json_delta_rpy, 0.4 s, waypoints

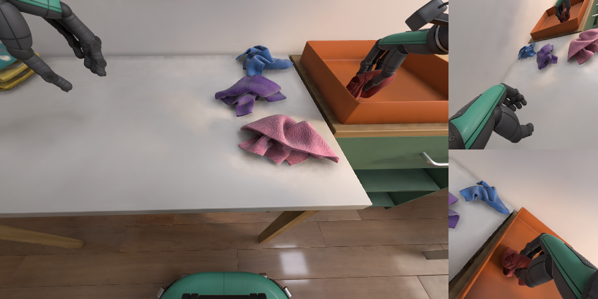R 628 -359 864, 12 1 -99, 99 1 12, 11, tips 15 30 124, 21 56 126, 4 56 126, -13 50 122, -27 52 109. L 499 234 951, 0 -1 -100, -84 54 0, 40, tips 15 -20 124, 21 -74 126, 4 -74 125, -13 -75 122, -28 -77 109. Base. Head 0 32. Camera 245 0 1088, 60 0 -80, 0 -100 0

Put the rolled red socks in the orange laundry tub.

{"right": {"position": {"x": -14.0, "y": 0.0, "z": -4.0}, "rotation": {"roll": -0.4, "pitch": 10.5, "yaw": -0.1}, "grip": 0.07, "thumb": {"thumb_x": 0.4, "thumb_y": 2.0, "thumb_z": -1.3}, "index": {"index_x": -0.2, "index_y": -1.8, "index_z": -1.1}, "middle": {"middle_x": 0.1, "middle_y": -1.0, "middle_z": -0.9}, "ring": {"ring_x": 0.0, "ring_y": -0.2, "ring_z": 0.0}, "little": {"little_x": -0.7, "little_y": 0.6, "little_z": 0.0}}, "left": {"position": {"x": 0.1, "y": -0.7, "z": -0.5}, "rotation": {"roll": 0.0, "pitch": -0.4, "yaw": -0.8}, "thumb": {"thumb_x": 0.1, "thumb_y": 0.2, "thumb_z": 0.0}, "index": {"index_x": 0.0, "index_y": -0.1, "index_z": 0.0}, "middle": {"middle_x": 0.0, "middle_y": -0.1, "middle_z": 0.0}, "ring": {"ring_x": 0.0, "ring_y": -0.1, "ring_z": 0.0}, "little": {"little_x": 0.1, "little_y": -0.2, "little_z": 0.0}}, "base": {"forward": 0.1, "left": -0.3, "turn_left": 0.0}, "head": {"pan": 0.5, "tilt": -0.1}}
